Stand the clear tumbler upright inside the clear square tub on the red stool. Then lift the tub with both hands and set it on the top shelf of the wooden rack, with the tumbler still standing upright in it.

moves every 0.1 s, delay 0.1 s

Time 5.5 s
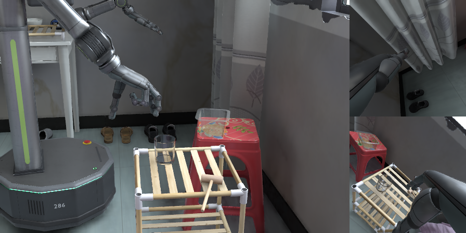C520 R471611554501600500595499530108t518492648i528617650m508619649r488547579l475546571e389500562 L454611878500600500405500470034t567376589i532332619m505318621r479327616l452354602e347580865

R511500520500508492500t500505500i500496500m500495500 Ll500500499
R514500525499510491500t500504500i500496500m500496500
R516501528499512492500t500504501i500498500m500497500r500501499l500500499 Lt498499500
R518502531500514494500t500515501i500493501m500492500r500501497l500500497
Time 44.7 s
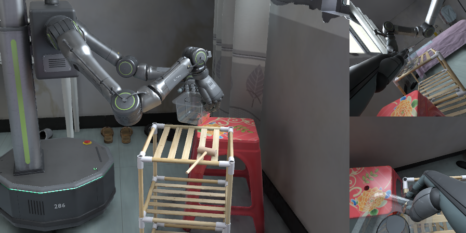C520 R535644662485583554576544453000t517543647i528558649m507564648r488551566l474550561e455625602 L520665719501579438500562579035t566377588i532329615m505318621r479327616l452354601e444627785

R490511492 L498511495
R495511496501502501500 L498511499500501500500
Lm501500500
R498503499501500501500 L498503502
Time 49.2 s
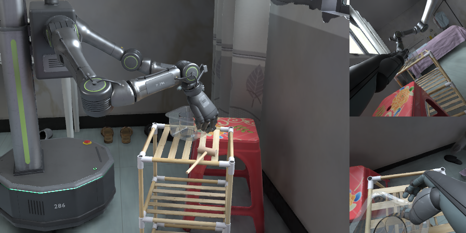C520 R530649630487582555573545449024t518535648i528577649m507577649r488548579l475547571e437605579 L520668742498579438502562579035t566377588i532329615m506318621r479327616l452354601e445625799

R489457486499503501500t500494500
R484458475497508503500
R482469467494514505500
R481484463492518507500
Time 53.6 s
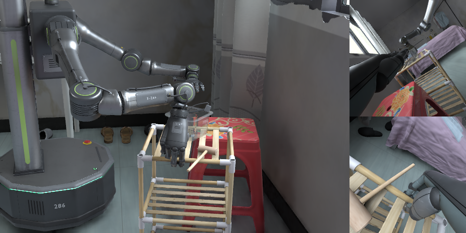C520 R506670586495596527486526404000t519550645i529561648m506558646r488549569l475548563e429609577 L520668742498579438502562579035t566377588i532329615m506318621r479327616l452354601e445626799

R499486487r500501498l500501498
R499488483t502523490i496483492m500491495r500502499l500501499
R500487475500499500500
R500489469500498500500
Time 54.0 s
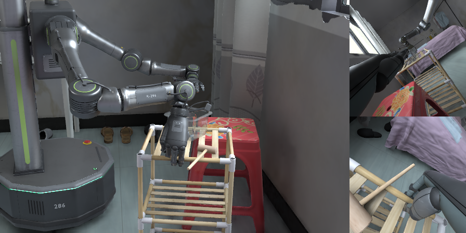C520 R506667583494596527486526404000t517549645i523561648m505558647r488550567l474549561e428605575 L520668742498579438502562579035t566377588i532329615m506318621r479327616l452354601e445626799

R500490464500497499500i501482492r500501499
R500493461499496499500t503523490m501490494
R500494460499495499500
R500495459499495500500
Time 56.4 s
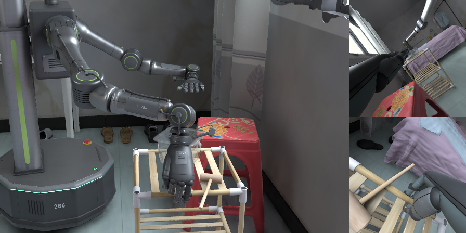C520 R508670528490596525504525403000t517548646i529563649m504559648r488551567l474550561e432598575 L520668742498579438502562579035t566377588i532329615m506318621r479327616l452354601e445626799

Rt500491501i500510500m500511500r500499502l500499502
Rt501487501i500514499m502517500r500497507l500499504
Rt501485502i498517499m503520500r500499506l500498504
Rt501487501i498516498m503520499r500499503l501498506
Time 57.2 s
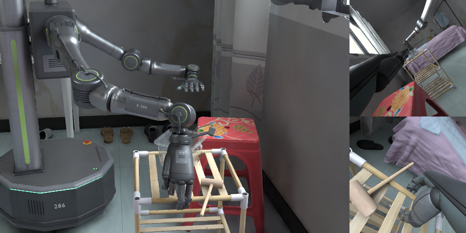C520 R508669528490596525504525403045t518528648i527590648m510592647r488549574l474548569e432598575 L520668742498579438502562579035t566377588i532329615m506318621r479327616l452354601e445625799

Rt500501500i501493501m498491502r500500502
Rr500500502
Ri500497500r500500502l501499501
Ri500497500m499498500
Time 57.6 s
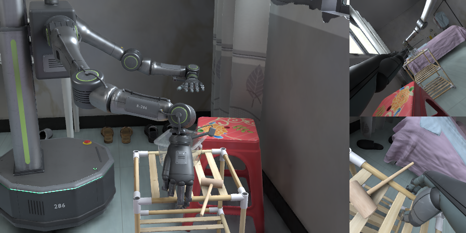C520 R508670528490596525504525403037t518529648i528584649m508584649r488549577l475547571e432598575 L520668742498579438502562579035t566377588i532329615m506318621r479327616l452354601e445625799

Ri500497500m499498499r500499502
Ri500497500
Ri500497500m500498499
Ri500497500m500498500
hold
hold
Ri500497499
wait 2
R499497497t500498500i499499499m500501499
R499498493t500495500i499503499m500505499
R500498489t500492500i499507499m500509499
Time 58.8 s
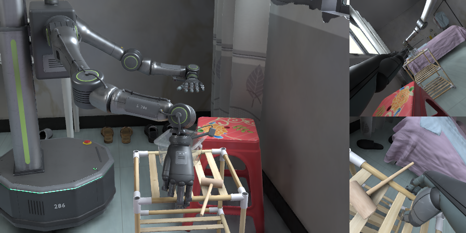C520 R508670528490596525504526403037t518528648i528583649m507583649r488548579l475546571e433599575 L520668742498579438502562579035t566377588i532329615m506318621r479327616l452354601e445626799

R500498487i500508500m500508500
R500497488m500504501
R500494490
R499487494
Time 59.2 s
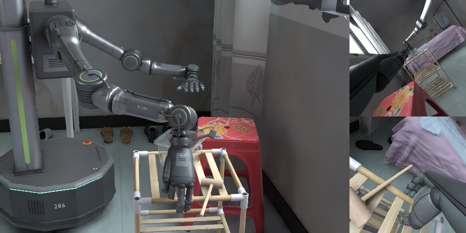C520 R509669524490596525504526403052t518521648i528590649m507592649r488548579l475546571e436599577 L520668742498579438502562579035t566377588i532329615m506318621r479327616l452354601e445625799

R499479497i500500501m500499500
R499467500497500499500
R499458501494500499500t500498500i500501500m500501500
R498457501488500498500t500495500i500505500m500505500
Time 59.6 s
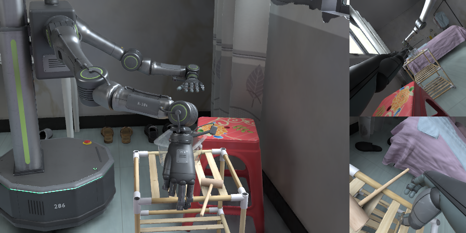C520 R509663523490597524504524403052t518520648i528591649m507591649r488548579l475546571e434594575 L520668742498579438502562579035t566377588i532329615m506318621r479327616l452354601e445625799

R498463501483500497500t500492500i500508500m500508500
R499470501479500496500t500490500i500510500m500510500
R500473500477499496500
R501474498477499495500
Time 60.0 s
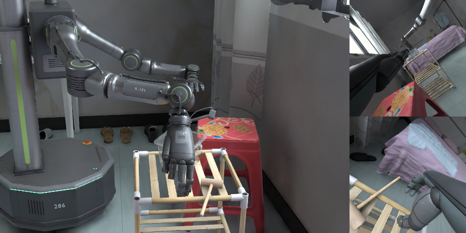C520 R509652521493600505505505400071t518512648i528600649m508600649r488548579l475546571e427586570 L520668742498579438502562579035t566377588i532329615m506318621r479327616l452354601e445625799

R501476496477499495500
R501477494478500495500
R502479494479500495500
R502480493483500496500
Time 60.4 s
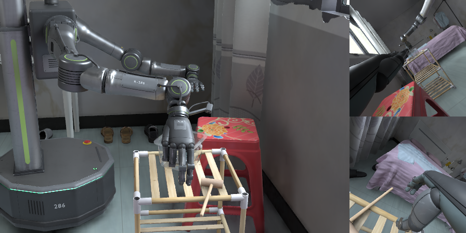C520 R510644519499598479505479402075t517509648i528602649m508602649r488548579l475546571e423584569 L520668742498579438502562579035t566377588i532329615m506318621r479327616l452354601e445625799

R501481493488500497500
R501486495493500499500
hold
hold
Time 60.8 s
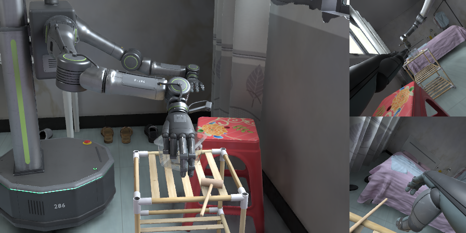C520 R511639516501594466504466406075t517509648i528602649m508602649r488548579l475546571e423583569 L520668742498579438503562579035t566377588i532329615m506318621r479327616l452354601e445625799

hold
hold
hold
hold
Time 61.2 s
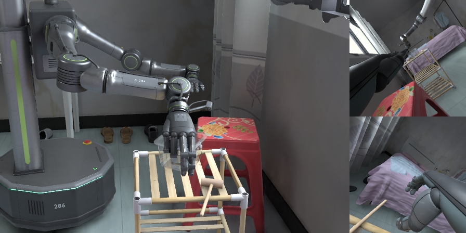C520 R511639516501594466504466406075t517509648i528602649m508602649r488548579l475546571e423584569 L520668742498579438502562579035t566377588i532329615m506318621r479327616l452354601e445625799

hold
hold
hold
hold
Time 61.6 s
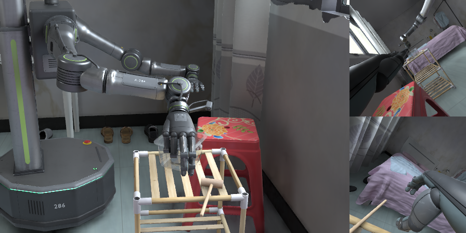C520 R511639516501594466504466406075t517509648i528602649m508602649r488548579l475546571e423584569 L520668742498579438502562579035t566377588i532329615m506318621r479327616l452354601e445625799

hold
hold
hold
hold
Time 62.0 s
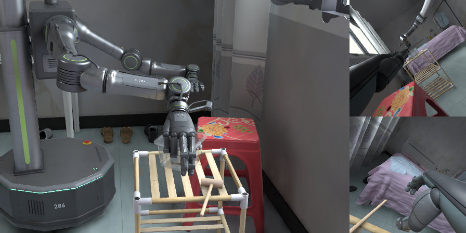C520 R511639516501594466504466406075t517509648i528602649m508602649r488548579l475546571e423584569 L520668742498579438502562579035t566377588i532329615m506318621r479327616l452354601e445625799

done
